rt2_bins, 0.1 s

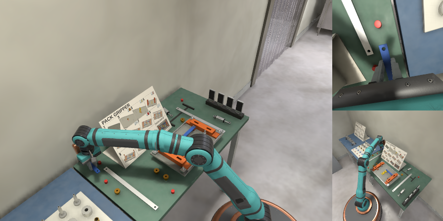R 840 446 55, 0 0 -100, 7 100 0, 19. Base. Camera -21 850 1130, 50 -59 -63, -77 -63 -2

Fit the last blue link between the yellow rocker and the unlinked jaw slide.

0 113 127 137 128 128 128 236 128 128 128
